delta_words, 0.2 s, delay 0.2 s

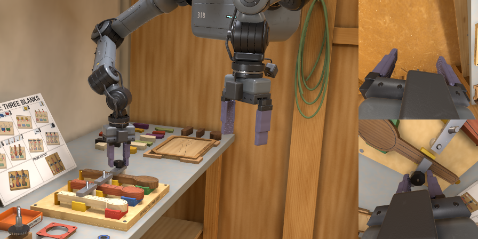R -178 503 1606, 0 100 0, -91 0 -41, 40. L 149 262 1074, 0 100 0, -59 0 81, 94. Base. Camera 1456, 1 22 98, 100 -4 0

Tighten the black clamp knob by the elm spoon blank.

R right 0 ccw 51 L right 0 B500500500
